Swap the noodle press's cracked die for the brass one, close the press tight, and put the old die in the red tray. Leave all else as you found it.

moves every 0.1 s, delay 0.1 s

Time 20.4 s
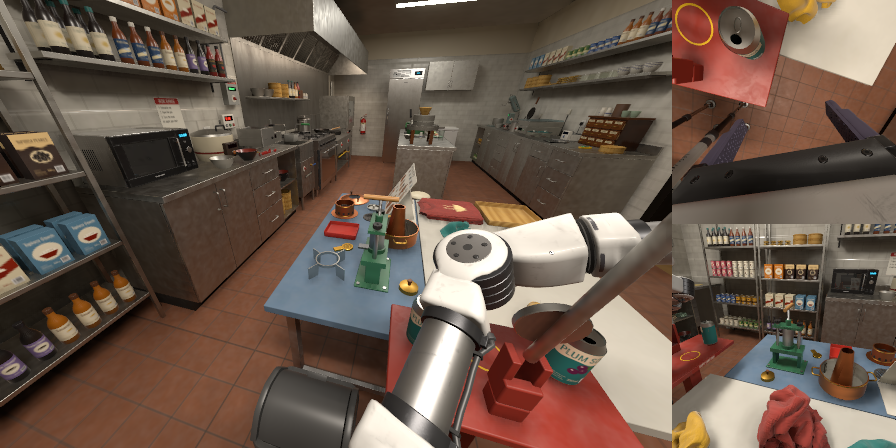C528 R631575291506599512597491524110e551552317 E498528

hold
E510504
E534514
E568529
E601543
E625553
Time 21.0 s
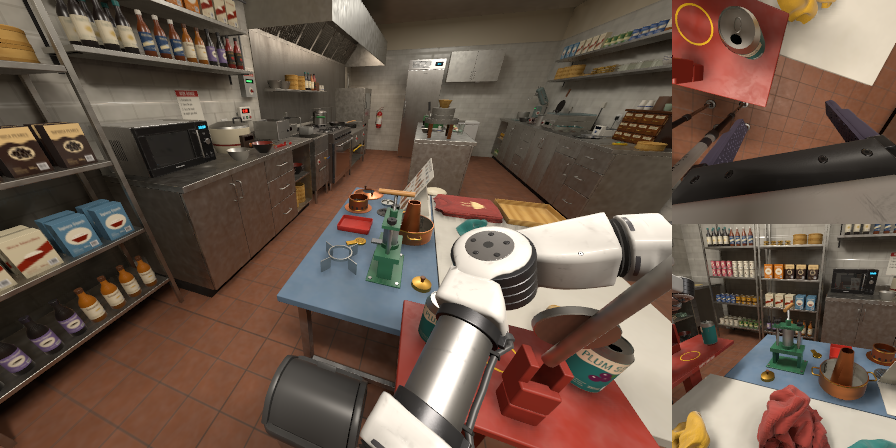C531 R636574277507599511599491514110e559551312 E504531

E633556
E623552
E597541
E560526
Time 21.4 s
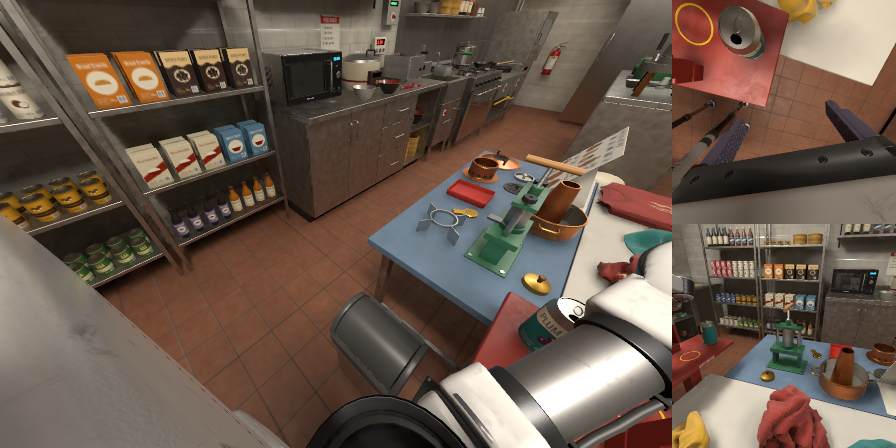C542 R642571216511599507595491470110e588548281 E529541

hold
hold
hold
hold
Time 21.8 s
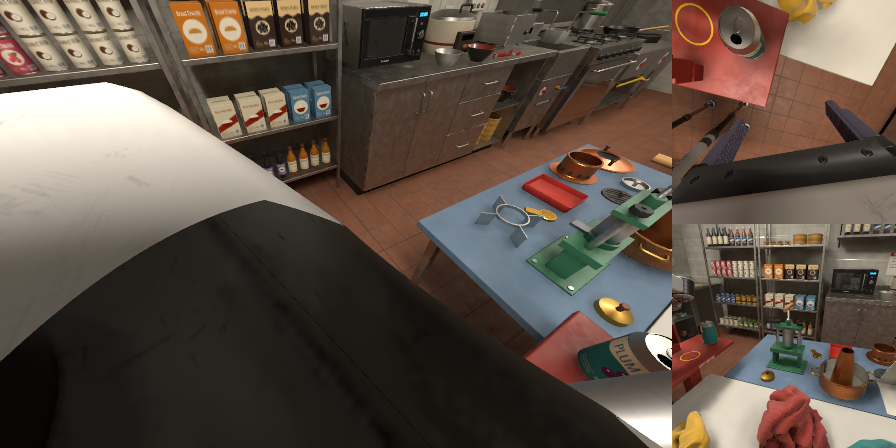C548 R633569180513599503584491446110e598546257 E545548

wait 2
E497499
E479496
E448490
E413484
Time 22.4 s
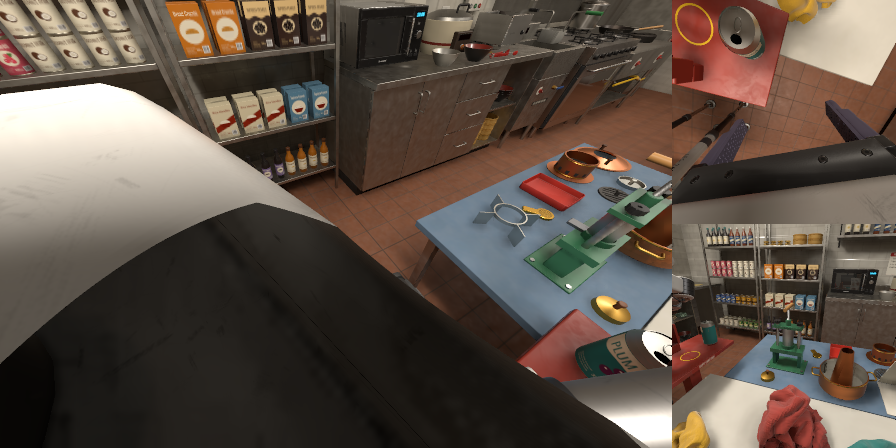C548 R634569184513599504585491448110e597546260 E543548

E388479
E380478
E393480
E425486
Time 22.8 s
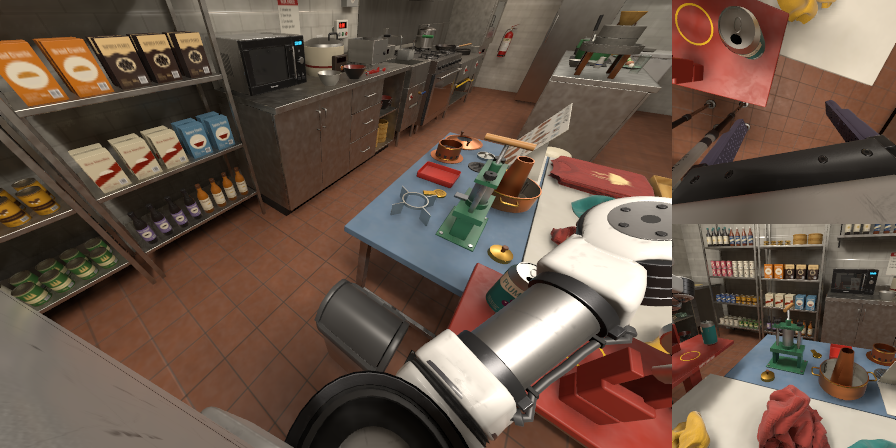C543 R643570243510599509599491489110e578547297 E518543

hold
hold
hold
hold
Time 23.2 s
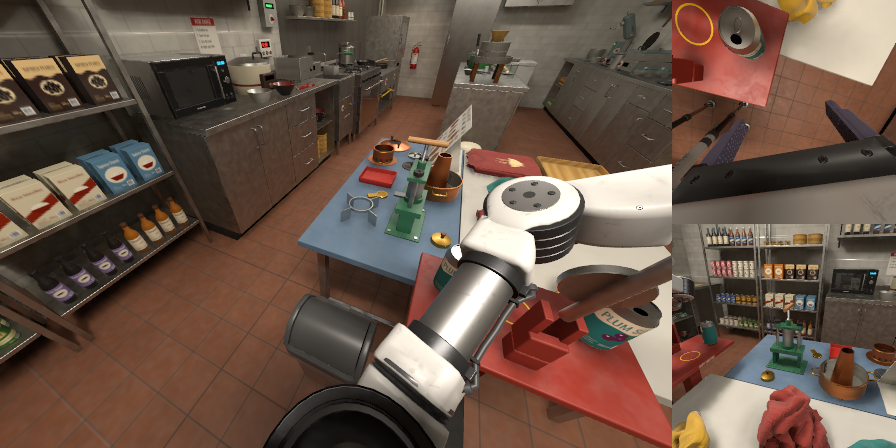C541 R639571270508599511599491508110e564548310 E507541

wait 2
R502499504500500500460
R504497508500500500460e495492500
R507495516500500500460e493487499
R510492524e494488498
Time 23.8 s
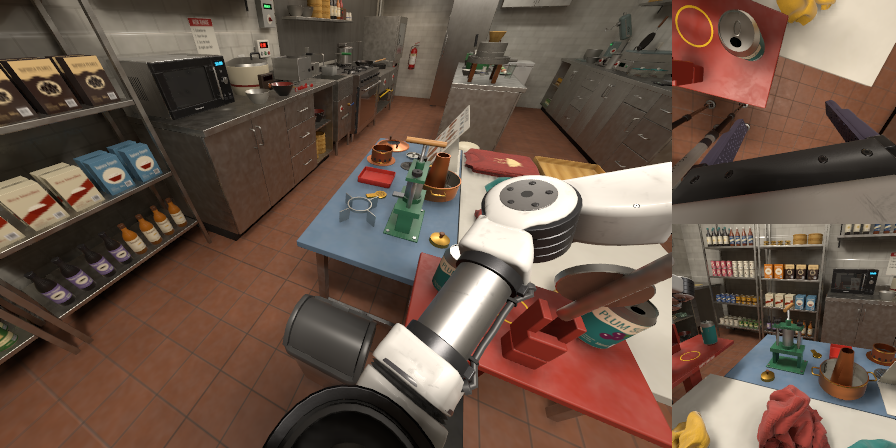C541 R639571272508599510599491509110e563547310 E507541

R515490535500500500460e498495498
R519488544500500500460
R522488551500500500465
R521488554501501500500
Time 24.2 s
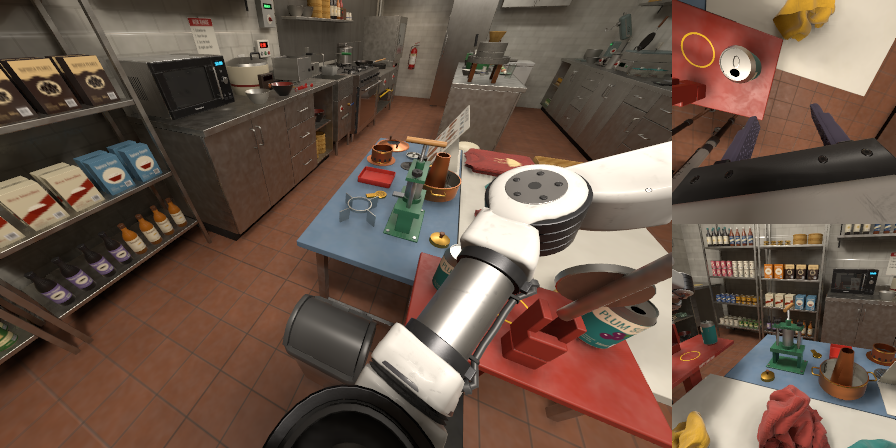C541 R645567285508599510599492509064e562544309 E507541

R511489555503503500500
R497490553505506500500
R479492551508510501500
R465494548510514501500
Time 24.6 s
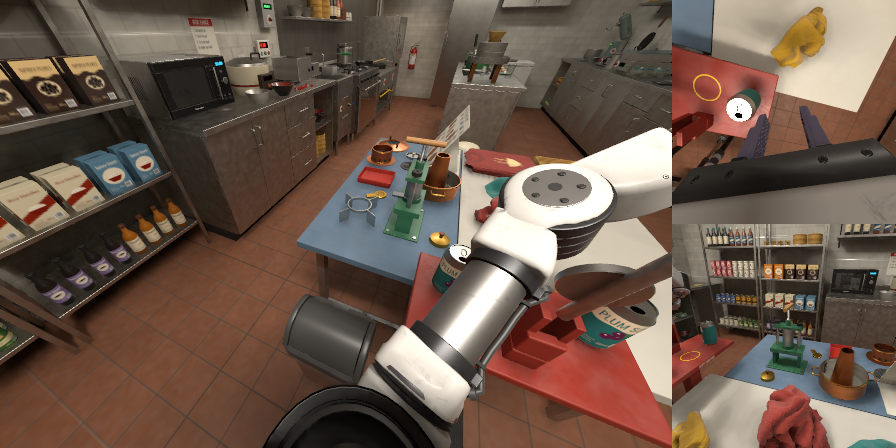C541 R649562306507599513600492504044e563542307 E507541

R457495548512516501500
R454495548512516501500
R454496547511516501500e448500530
R455495546510516501500e447503527
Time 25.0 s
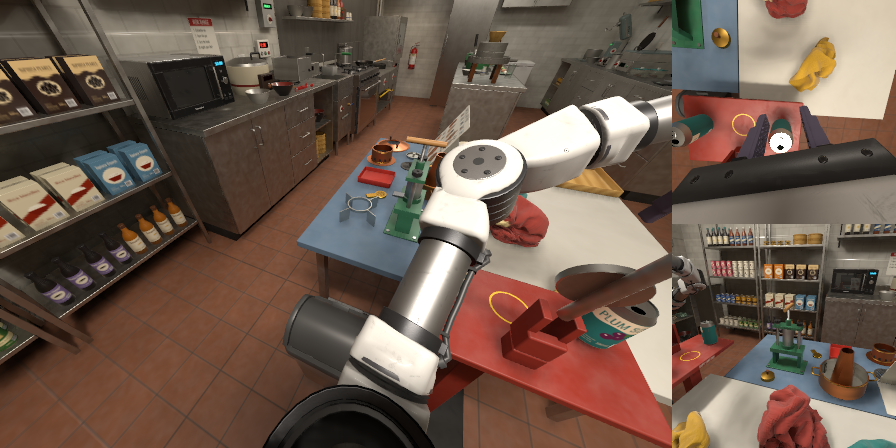C541 R636560324510597524599494486044e545540320 E507541

R456496547510516500500
R457495546510516499500
R455496543509515499500
R453496538508513499500
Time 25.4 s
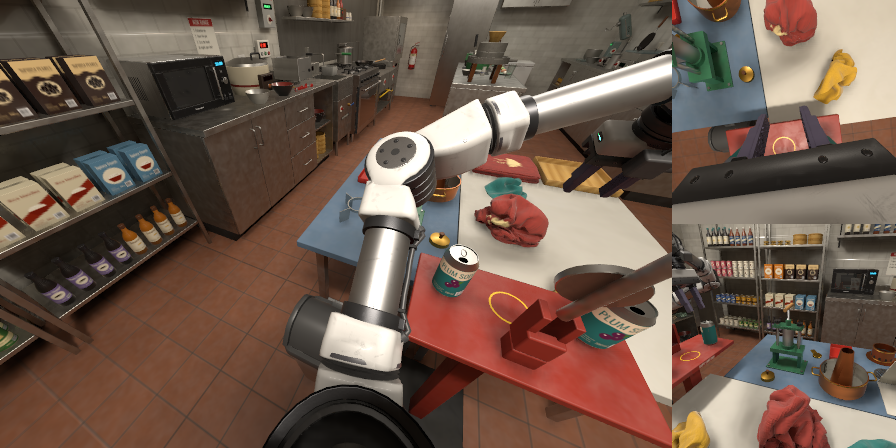C541 R616559345518592536592498460044e523541330 E507541

R448499530507508498500
R442501521506503497500e438515506
R438502513506499497500e438515501
R437503509505497498500e439515496
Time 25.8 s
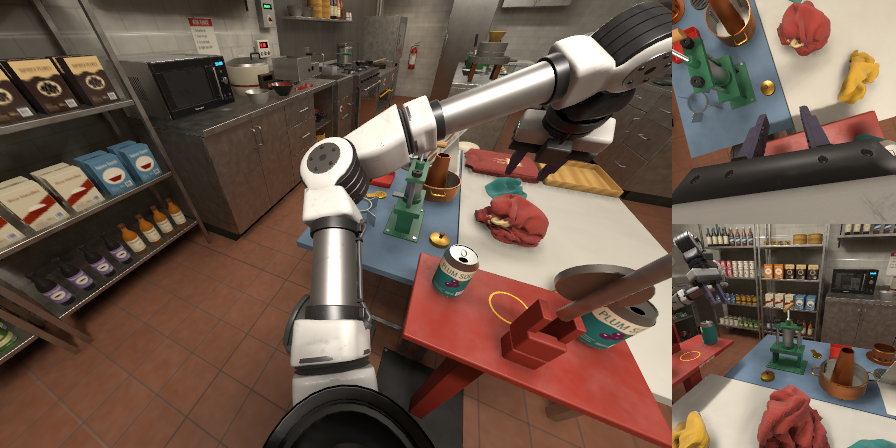C541 R596558358526587542586500449044e499546334 E507541

R437504507504496498500e441515492
R437504507504496498500e442516488
R437504507504495498500e444519485
R437503507505495498500e446522482
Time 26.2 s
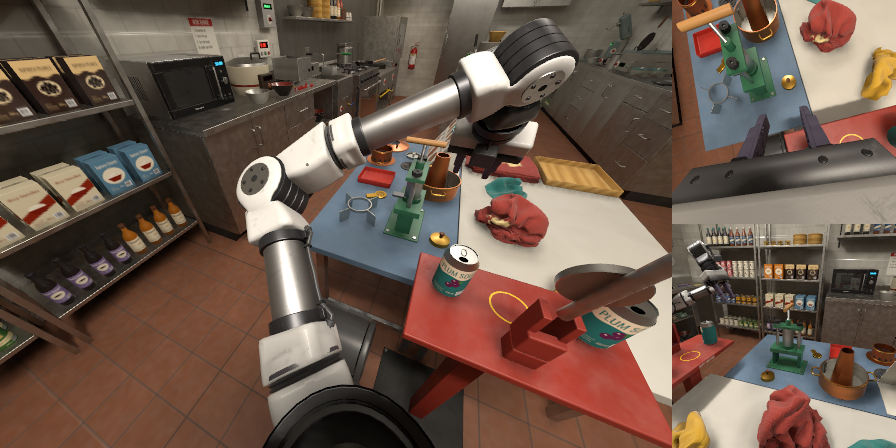C541 R570559361527583550588500453044e474552331 E507541

R436503507505496498500
R435503507505496498500
R437504507504496498500
R443503506504496499500
